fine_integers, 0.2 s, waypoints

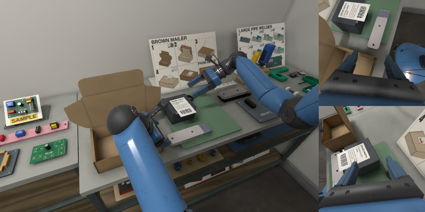R 580 -287 123, 45 65 -62, 82 -57 -1, 76. L 485 2 118, 10 -61 -79, -95 17 -25, 74. Base. Camera 215 248 566, 56 -50 -66, -66 -75 1
58007,-28684,12347,-22262,-11564,-10760,7612,48539,195,11826,16531,-21464,8151,7400,0,0,0

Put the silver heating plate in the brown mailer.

61151,-34847,10212,-22452,-10895,-11347,7612,48797,-6155,10672,14327,-19936,5926,7400,16,-38,-2
